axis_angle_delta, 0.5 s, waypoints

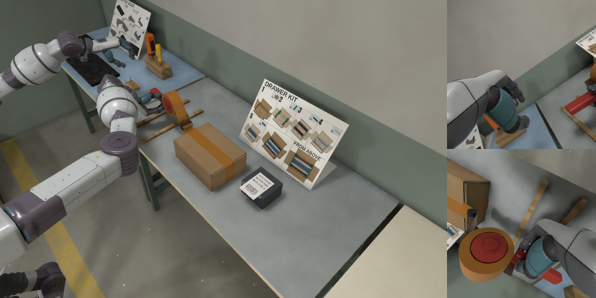R 884 289 142, 99 -14 -8, -9 -7 -99, 15, tips 21 39 153, 30 75 155, 6 74 154. L 838 511 273, 50 -4 -86, -86 7 -50, 36, tips 21 -30 153, 30 -86 154, 5 -86 154. Base. Camera 361 -809 1009, 44 55 -71, 78 -63 0

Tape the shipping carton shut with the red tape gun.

right position: -0.1 -0.3 0.0; rotation: 0.99 -0.02 0.16 3.1; gripper: 0.0; thumb: -0.3 3.5 -1.5; index: -0.1 -2.2 -0.9; middle: 0.0 -1.8 -0.9
left position: 0.0 0.0 0.0; gripper: 3.6; thumb: 0.0 0.0 0.0; index: 0.0 0.0 0.0; middle: 0.0 0.0 0.0
